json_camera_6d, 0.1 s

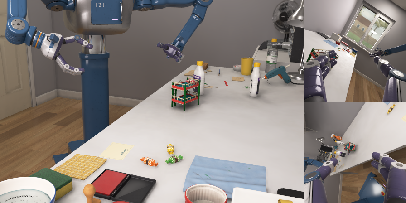R -242 -152 1158, 88 35 31, -25 91 -33, 82, tips 0 -52 146, 12 47 147, -12 47 147. L 78 -230 1511, -18 18 -97, -83 -55 5, 91, tips 0 55 147, 12 -53 147, -12 -53 147. Camera 444, 2 -95 -30
{"right": {"position": [-0.242, -0.152, 1.158], "rotation": [0.401, -0.209, -0.892, -0.249, 0.912, -0.326], "gripper": 0.082, "thumb": [0.000, -0.052, 0.146], "index": [0.012, 0.047, 0.147], "middle": [-0.012, 0.047, 0.147]}, "left": {"position": [0.078, -0.230, 1.511], "rotation": [0.521, -0.816, -0.250, -0.834, -0.549, 0.053], "gripper": 0.091, "thumb": [0.000, 0.055, 0.147], "index": [0.012, -0.053, 0.147], "middle": [-0.012, -0.053, 0.147]}}

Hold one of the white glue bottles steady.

{"right": {"position": [-0.209, -0.163, 1.157], "rotation": [0.399, 0.170, -0.901, -0.493, 0.868, -0.055], "gripper": 0.080, "thumb": [0.000, -0.051, 0.146], "index": [0.012, 0.047, 0.147], "middle": [-0.012, 0.047, 0.147]}, "left": {"position": [0.104, -0.204, 1.568], "rotation": [0.511, -0.832, -0.217, -0.854, -0.463, -0.237], "gripper": 0.098, "thumb": [0.000, 0.058, 0.146], "index": [0.012, -0.057, 0.146], "middle": [-0.012, -0.057, 0.146]}}
